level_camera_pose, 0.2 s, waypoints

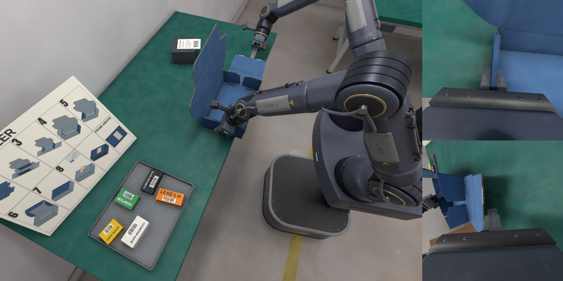R 179 671 817, -35 70 -62, 15 70 70, 0. L 19 684 452, -42 88 23, 35 -8 93, 9. Base. Camera 711, -1 87 50, 100 1 0
R545668454465570438515570570000 L505671363458588523535492593009 B500500500

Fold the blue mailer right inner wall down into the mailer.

R544662453463569438513570570040 L505672363456588517535499594000
